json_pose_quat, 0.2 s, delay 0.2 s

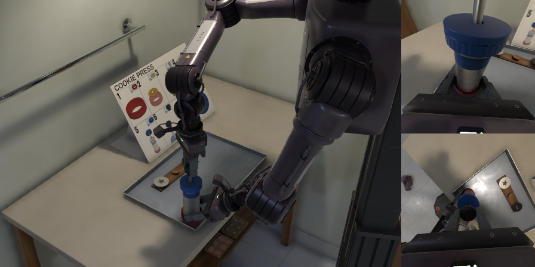R 405 -37 191, 0 0 -100, 53 -84 0, 36. L 402 -37 26, 85 -11 -52, -12 -99 1, 62. Base. Camera 183 1030 1082, 15 -80 -58, -98 -18 0
{"right": {"position": [0.405, -0.037, 0.191], "rotation": [0.001, 0.960, 0.278, 0.002], "gripper": 0.036}, "left": {"position": [0.402, -0.037, 0.026], "rotation": [0.034, 0.869, -0.052, 0.491], "gripper": 0.062}, "base": [0.000, 0.000, 0.000]}

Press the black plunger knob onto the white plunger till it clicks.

{"right": {"position": [0.405, -0.038, 0.174], "gripper": 0.026}, "left": {"position": [0.402, -0.038, 0.026], "rotation": [0.032, 0.869, -0.054, 0.491], "gripper": 0.052}}
